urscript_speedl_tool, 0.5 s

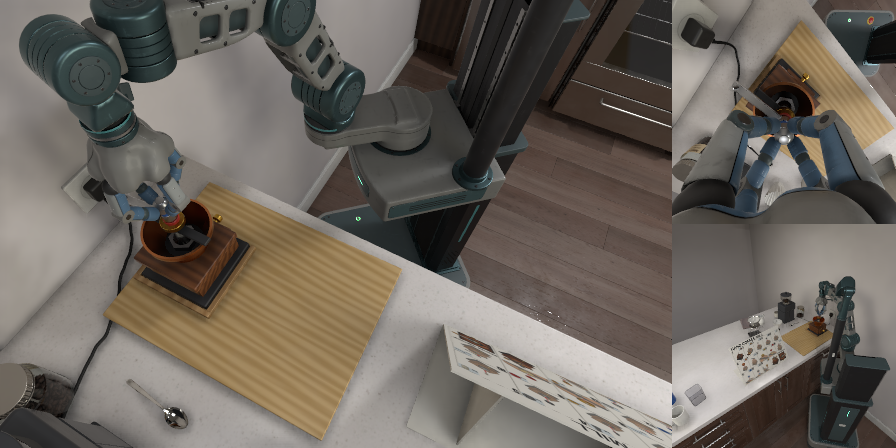R -267 560 363, 0 100 -1, 86 0 -50, 20, tips 0 -19 157, 19 0 157, 0 19 157, -20 0 157. Base. Camera 1699, 0 87 50, 100 -1 0

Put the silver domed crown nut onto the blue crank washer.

speedl(in_tool([0.000, 0.000, 0.000, 0.01, 0.00, 1.94]), a=5)
rq_move(247)
set_thumb([0.000, 0.000, 0.000])
set_index([0.000, 0.000, 0.002])
set_middle([0.000, -0.002, 0.000])
set_ring([0.000, 0.000, 0.000])
set_base([0.000, 0.000, 0.000])
